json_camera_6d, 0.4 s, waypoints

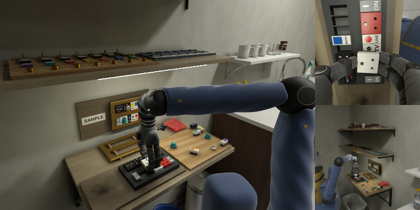R -40 236 795, -2 92 39, 51 35 -79, 39, tips 0 -30 176, 15 31 178, -15 31 178. Base. Camera 602, 2 -93 -38
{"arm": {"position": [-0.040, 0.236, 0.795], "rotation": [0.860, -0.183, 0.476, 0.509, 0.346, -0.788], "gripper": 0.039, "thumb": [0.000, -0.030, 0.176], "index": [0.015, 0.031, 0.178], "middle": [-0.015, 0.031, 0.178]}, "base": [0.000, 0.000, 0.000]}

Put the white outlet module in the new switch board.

{"arm": {"position": [-0.059, 0.248, 0.768], "rotation": [0.801, -0.212, 0.560, 0.599, 0.317, -0.736], "gripper": 0.024, "thumb": [0.000, -0.015, 0.171], "index": [0.015, 0.018, 0.174], "middle": [-0.015, 0.019, 0.175]}, "base": [0.000, 0.001, 0.000]}
